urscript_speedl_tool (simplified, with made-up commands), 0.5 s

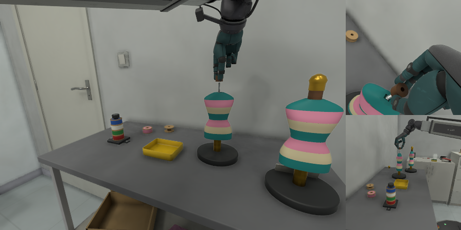R 148 12 519, -3 100 0, 13 0 99, 16, tips 15 32 122, 23 62 123, 6 63 122, -8 29 64, -17 31 57. Base. Camera 1094, -1 25 97, 100 4 0

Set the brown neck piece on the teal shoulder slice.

speedl(in_tool([-0.001, -0.002, 0.023, 0.00, 0.00, 0.00]), a=5)
rq_move(252)
set_thumb([0.000, 0.000, 0.000])
set_index([0.000, 0.000, 0.000])
set_middle([0.000, 0.000, 0.000])
set_ring([0.000, 0.000, 0.000])
set_little([0.000, 0.000, 0.000])
set_base([0.000, 0.000, 0.000])
